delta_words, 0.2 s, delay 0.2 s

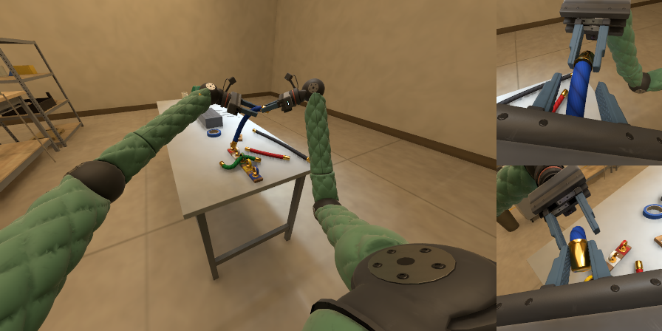R 73 206 759, -91 39 16, 17 0 98, 27. L 29 215 766, 93 35 7, -2 25 -97, 52. Camera 543, 0 56 83, 100 0 0

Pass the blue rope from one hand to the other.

R right 0 tipaway 0 close 26 L left 2 down 5 away 1 tipnear 3 ccw 1 tipright 11
